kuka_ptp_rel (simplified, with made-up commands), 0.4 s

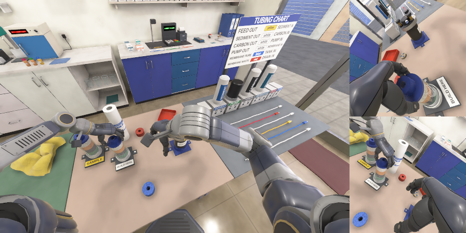R joints 12 65 -62 120 -131 98 -121, 358 61 1191, -9 16 -98, 85 52 1, 83, tips 15 -2 125, 23 96 125, 6 96 125, -10 40 66, -21 39 60. L joints 77 85 -104 86 120 -55 -65, 458 331 1045, 0 0 -100, -50 87 0, 64, tips 15 -8 124, 24 -87 126, 6 -87 125, -10 -43 56, -22 -41 51. Torso joints 729. Base. Head 0 46. Camera 115 2 1592, 70 0 -72, 0 -100 0

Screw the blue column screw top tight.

R: PTP_REL {A1 -0.14, A2 0.13, A3 0.09, A4 0.02, A5 0.07, A6 0.14, A7 0.13}
R: GRIP(83.1)
L: PTP_REL {A1 -15.66, A2 -1.48, A3 3.63, A4 -19.82, A5 3.38, A6 -29.37, A7 -37.34}
L: GRIP(48.8)
